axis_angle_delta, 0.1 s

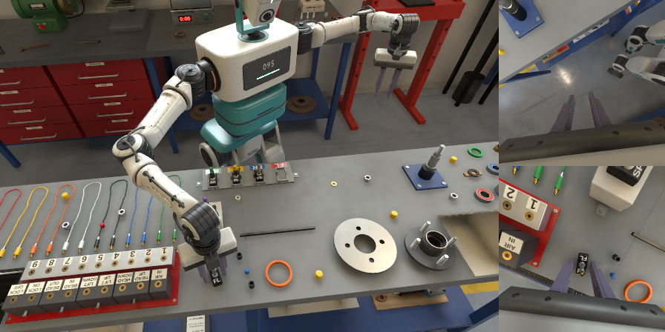R 504 -482 23, 0 0 -100, 26 97 0, 39. L 360 400 142, 0 0 -100, -79 -61 0, 34. Base. Camera 839 -594 797, -55 40 -73, 61 79 -3

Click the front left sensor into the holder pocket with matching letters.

right position: 0.0 0.0 0.0; gripper: 0.0
base: 0.0 0.0 0.0
